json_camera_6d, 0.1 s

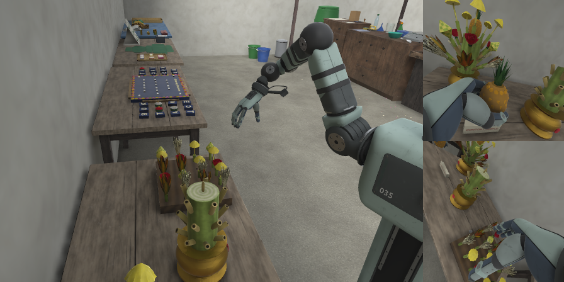R 136 -69 1118, -2 88 47, -85 23 -48, 81, tips 13 -10 103, 18 89 104, 3 90 105, -11 90 102. L 131 376 625, -38 -9 92, 92 -15 36, 40, tips 13 -17 104, 17 -72 107, 3 -67 106, -10 -69 102. Base. Camera 1513, 3 -88 -47
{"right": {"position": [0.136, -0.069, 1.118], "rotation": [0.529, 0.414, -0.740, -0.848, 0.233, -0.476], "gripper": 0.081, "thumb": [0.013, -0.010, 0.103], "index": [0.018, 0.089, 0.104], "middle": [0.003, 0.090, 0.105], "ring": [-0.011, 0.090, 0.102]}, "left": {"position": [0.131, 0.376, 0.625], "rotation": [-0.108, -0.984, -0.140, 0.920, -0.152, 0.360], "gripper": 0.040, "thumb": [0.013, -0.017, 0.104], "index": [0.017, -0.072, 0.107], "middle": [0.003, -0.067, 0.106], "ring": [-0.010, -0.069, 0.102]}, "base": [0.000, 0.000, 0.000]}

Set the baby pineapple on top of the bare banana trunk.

{"right": {"position": [0.136, -0.069, 1.118], "rotation": [0.529, 0.414, -0.740, -0.848, 0.232, -0.476], "gripper": 0.081, "thumb": [0.013, -0.010, 0.103], "index": [0.018, 0.089, 0.104], "middle": [0.003, 0.090, 0.105], "ring": [-0.011, 0.090, 0.102]}, "left": {"position": [0.116, 0.317, 0.641], "rotation": [-0.077, -0.986, -0.148, 0.936, -0.123, 0.329], "gripper": 0.025, "thumb": [0.013, -0.034, 0.100], "index": [0.017, -0.069, 0.107], "middle": [0.003, -0.055, 0.103], "ring": [-0.010, -0.068, 0.102]}, "base": [0.000, 0.000, 0.000]}
